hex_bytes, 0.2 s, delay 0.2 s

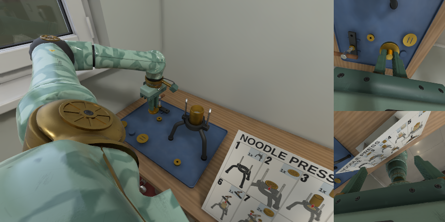R 358 228 122, 0 100 0, 50 0 -87, 110. L -60 428 539, -8 99 7, -62 0 -79, 15. Base. Camera 1456, 0 64 76, 100 0 0

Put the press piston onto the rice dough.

8008008008008008000009DE7FB6C2800800800FFF800800800
